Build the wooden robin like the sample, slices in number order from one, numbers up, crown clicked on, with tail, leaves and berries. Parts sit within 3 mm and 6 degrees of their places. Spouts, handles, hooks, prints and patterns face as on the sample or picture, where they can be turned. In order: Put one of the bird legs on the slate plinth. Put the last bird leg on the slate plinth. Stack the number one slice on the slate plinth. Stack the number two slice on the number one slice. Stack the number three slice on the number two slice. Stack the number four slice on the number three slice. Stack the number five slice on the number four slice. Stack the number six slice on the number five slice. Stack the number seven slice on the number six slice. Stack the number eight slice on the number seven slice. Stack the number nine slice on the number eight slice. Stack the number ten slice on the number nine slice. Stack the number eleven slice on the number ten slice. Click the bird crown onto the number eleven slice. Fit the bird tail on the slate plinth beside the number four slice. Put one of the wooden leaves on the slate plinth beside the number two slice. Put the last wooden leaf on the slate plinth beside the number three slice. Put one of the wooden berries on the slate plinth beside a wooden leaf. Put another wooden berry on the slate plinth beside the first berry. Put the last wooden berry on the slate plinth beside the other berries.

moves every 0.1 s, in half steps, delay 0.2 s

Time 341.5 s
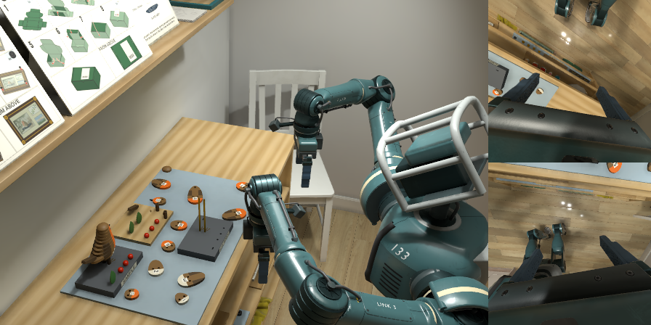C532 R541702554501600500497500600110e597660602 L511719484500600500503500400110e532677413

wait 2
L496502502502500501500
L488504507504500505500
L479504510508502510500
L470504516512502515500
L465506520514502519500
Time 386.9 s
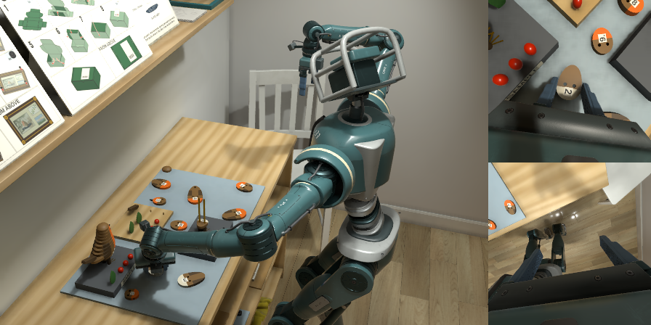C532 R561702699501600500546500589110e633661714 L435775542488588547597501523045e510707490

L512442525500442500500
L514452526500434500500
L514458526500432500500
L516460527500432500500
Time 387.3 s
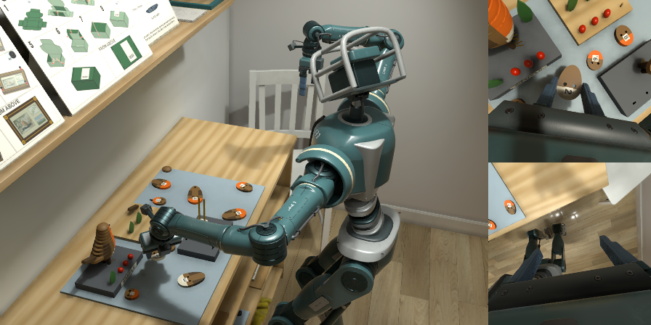C532 R561702699501600500546500589110e633661714 L437764545476588541587501549045e516706487

L518464527501432498500
L520466528501432498500
L522468529500432500500
L523468530500430500500
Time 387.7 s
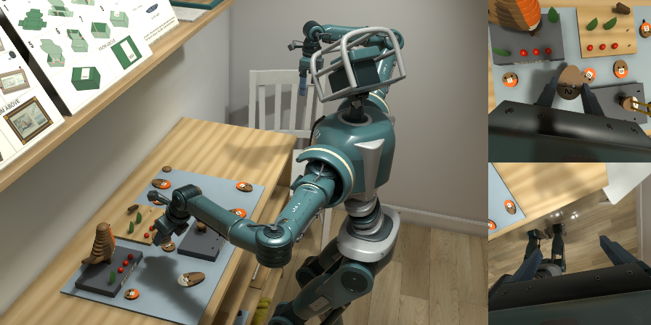C532 R561702699501600500546500589110e633661714 L442754552458588523548500588045e516706486

L523470530500430500500
L525470531500432500500e441482542
L528472530501432498500e438474553
L529472532501432498500e436472561
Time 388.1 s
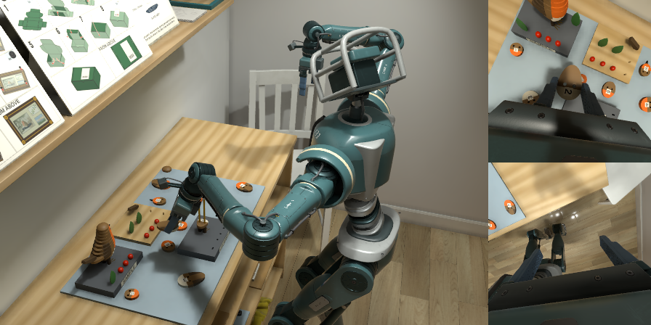C532 R561702699501600500546500589110e633661714 L446748558452588503505499600045e509705491

L529474532500432500500
L531476533500432500500
L533478534500432500500
L534476535500432500500e456462574
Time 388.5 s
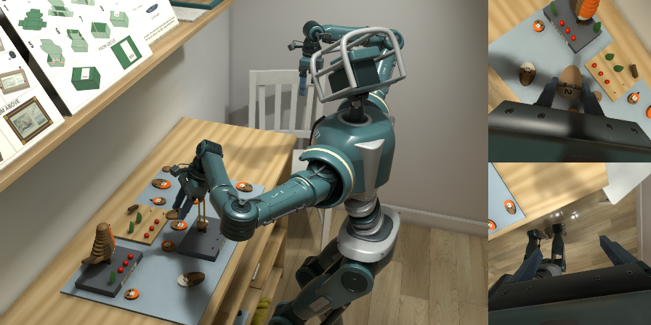C532 R561701699501600500546500589110e633661714 L453742565458588478452499588045e493698507

L538478537500432500500e467444572
L537480539500434500500e478436569
L538484544500444500500e485440567
L537490546500458500500e491448561
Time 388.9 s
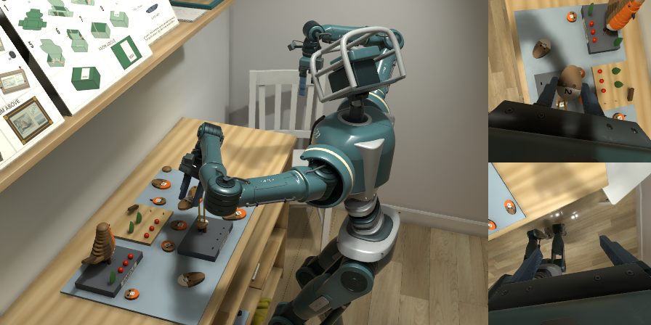C532 R561702699501600500546500589110e633661714 L461737573474589461416499554045e485688522

L527504532501476498500e496466538
L513514516e499484519
L504512505
L502504501
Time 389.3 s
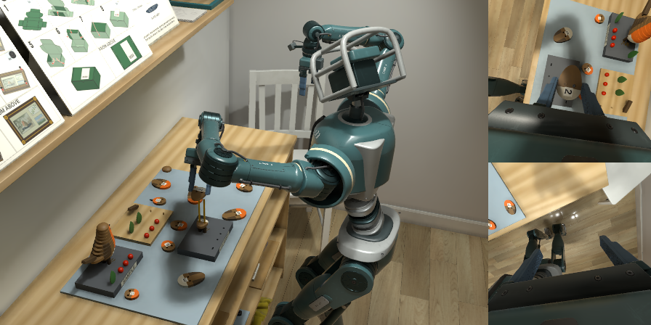C532 R561702699501600500546500589110e633661714 L467736581486589456405500530045e484680532

hold
hold
hold
L502512501499500502500e501494503
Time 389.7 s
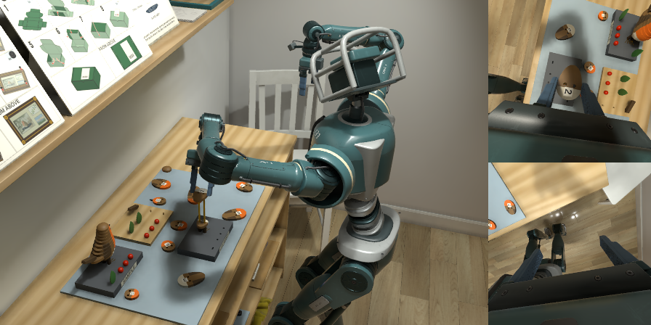C532 R561702699501600500546500589110e633661714 L468737581486589456405500530045e484680532

L503526499501502503500e503488507
L503538499e501496503
L500546500
L500560500
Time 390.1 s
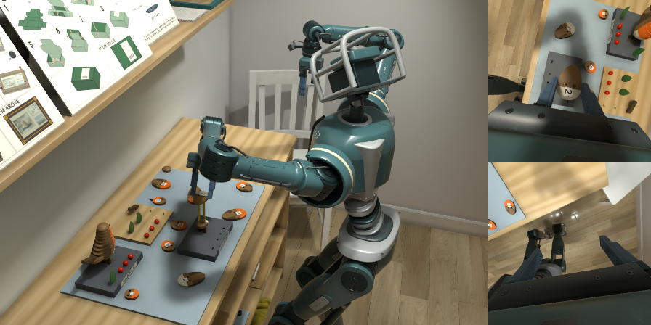C532 R561702699501600500546500589110e633661714 L468741581485589457405499531045e484679532

L500570500
L502574501
L502566501500500500500
L500548500
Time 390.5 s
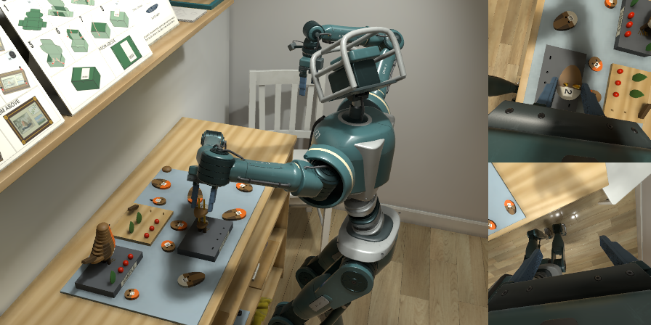C532 R561702699501600500546500589110e633661714 L468756582485589456405499531045e481685534

L500530500
L500514500
hold
hold
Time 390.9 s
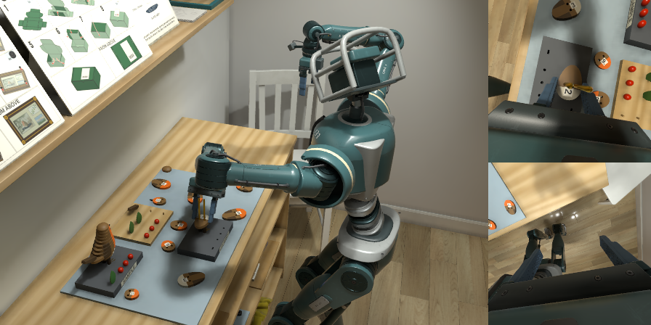C532 R561702699501600500546500589110e633661714 L468764582485589456405499531045e480688536

L500500500500500500510
L500500500500500500509
hold
hold
hold
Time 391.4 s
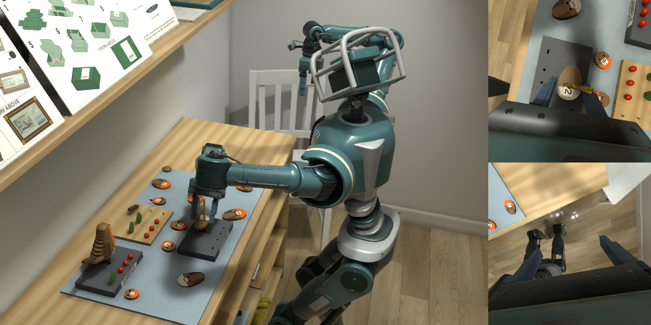C532 R561702699501600500546500589110e633661714 L468764582485589457405499531054e480688536

hold
L499486497500500500511
L497470491500502500500
L490460472500508500500
L481456449500514500500
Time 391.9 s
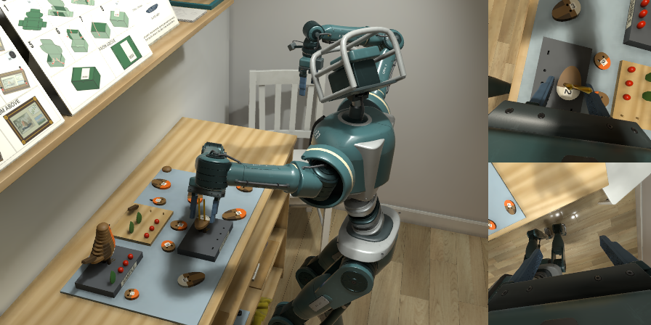C532 R561702699501600500546500589110e633661714 L468762581485589457405499531062e480688535

L474452423500530500500
L471450406500544500500
L472460395500550500500
L475480390500550500500
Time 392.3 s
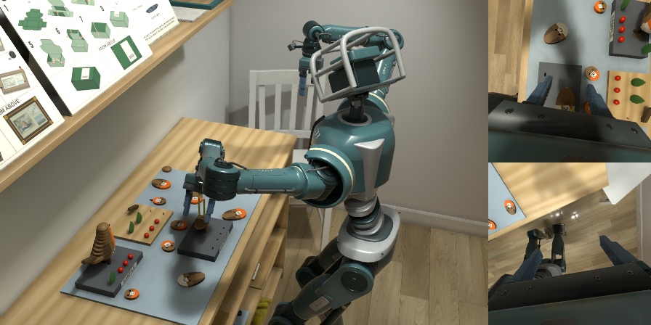C532 R561702699501600500546500589110e633661714 L463751566476589461414498551065e489687515

L482512390497550501500
L488540396497552501500
L495564410500550500500
L500578428500544500500
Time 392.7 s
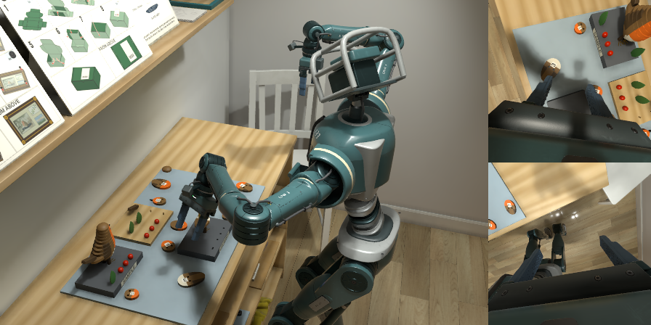C532 R561702699501600500546500589110e633661714 L459750545463588471435498576065e505697495

L503578452497532501500e576538469
L503564471497520501500e544508484
L502544487
L501528496
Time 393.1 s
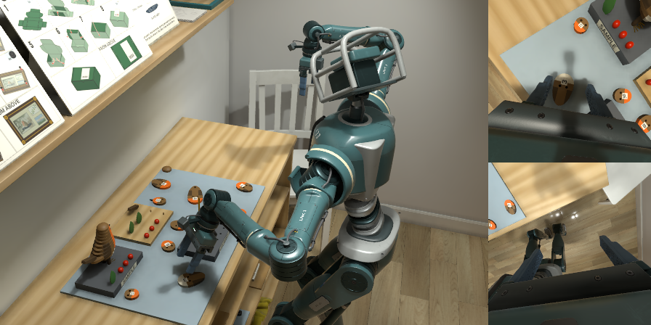C532 R561701699501600500546500589110e633661714 L459766532456588482459498591065e526713482

L502516501
hold
L500500500
hold
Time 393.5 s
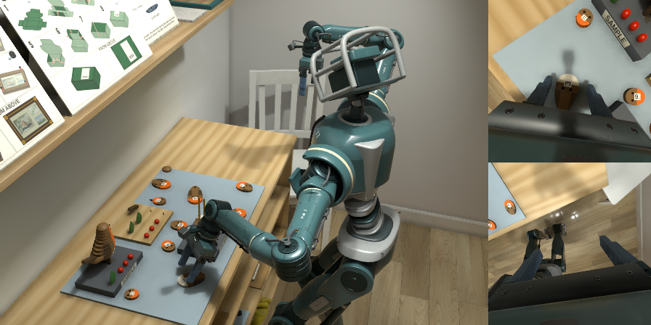C532 R561702699501600500546500589110e633661714 L459771530456588482460498592065e529713481

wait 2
L498518499500502500500
L499534497e492486502
L501536498
L500528500
hold
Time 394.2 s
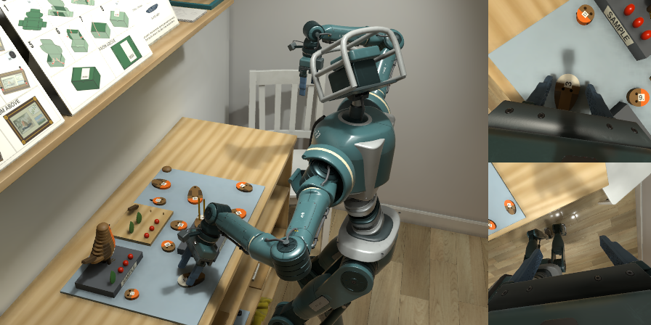C532 R561702699501600500546500589110e633661714 L458775530455588483461498592065e528712481

L500504500
hold
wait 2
L500500500500500500478
hold
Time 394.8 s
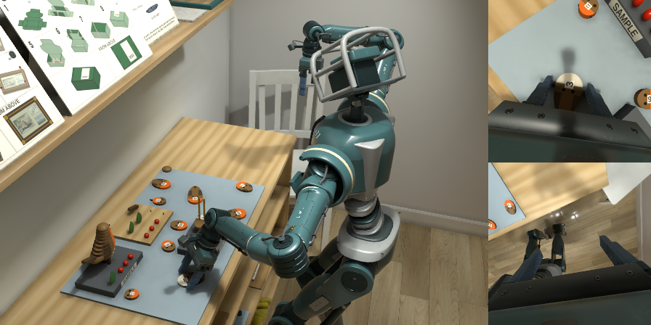C532 R561702699501600500546500589110e633661714 L458778530455588483461498592065e527711482

hold
hold
hold
hold
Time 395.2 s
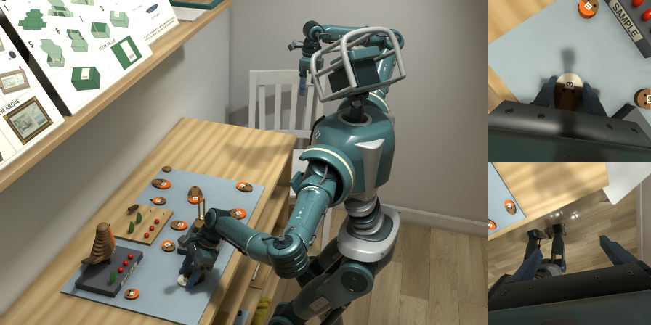C532 R561702699501600500546500589110e633661714 L458778530455588483461498592051e527711482

L500500500500500500490
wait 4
L500480500500502500500
L501456503500506500500
L501438510500524500500
L499430519500542500500
L501432527500556500500
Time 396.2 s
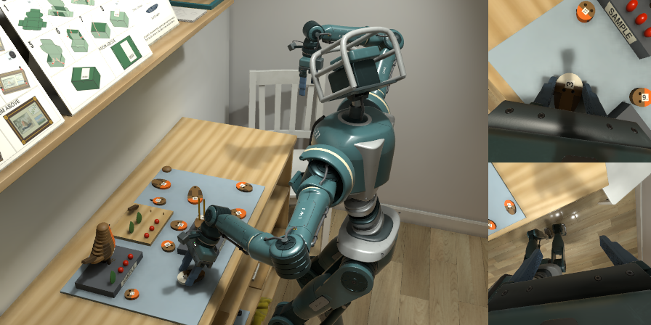C532 R561702699501600500546500589110e633661714 L459772531455588485465498594050e530712481

L502442533500562500500
L503448538500566500500
L504450541500566500500e507508500
L506454545500566500500e496506502
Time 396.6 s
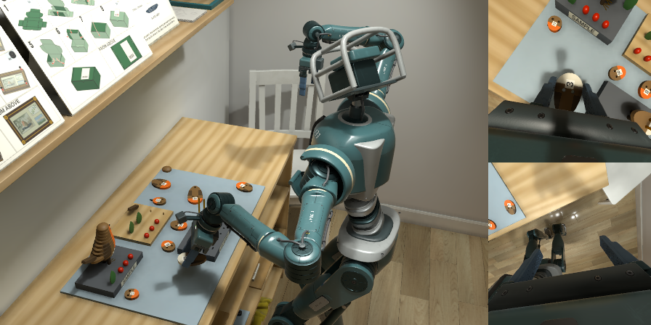C532 R561702699501600500546500589110e633661714 L459760536452588501500499600050e535713479

L507458548500566500500e485502504
L509460552500566500500
L511462553500566500500
L512466554501566498500
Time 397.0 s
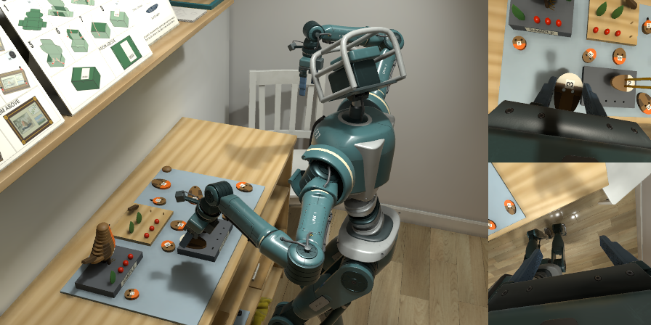C532 R561702699501600500546500589110e633661714 L460750545458588523547499588050e535714479

L511468555501566498500
L513470557500566500500
L513472557502566501500
L513476557502566501500
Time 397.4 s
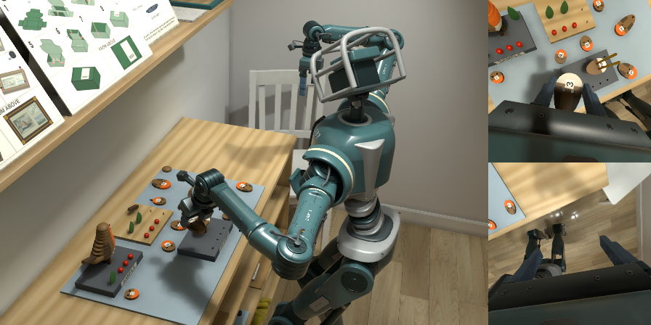C532 R561702699501600500546500589110e633661714 L463741558476588542586499551050e525709482

L514478558500566500500
L516482559500564500500
L515486560500562500500
L513492559500552500500e442470543
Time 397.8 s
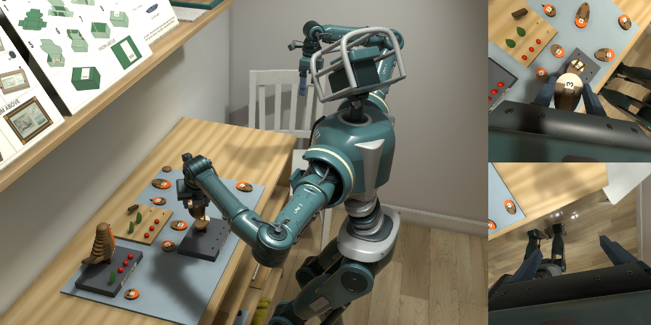C532 R561702699501600500546500589110e633661714 L466736569495588548599500510050e515705487

L510500557500536500500e452472540
L506510538502518501500e475482524
L502518518
L502512504
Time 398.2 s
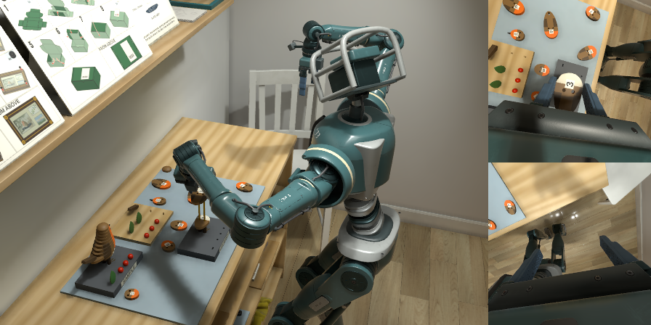C532 R561701699501600500546500589110e633661714 L469735582513588546596500473050e503699496

L502504501500500500500
L500500500
hold
hold
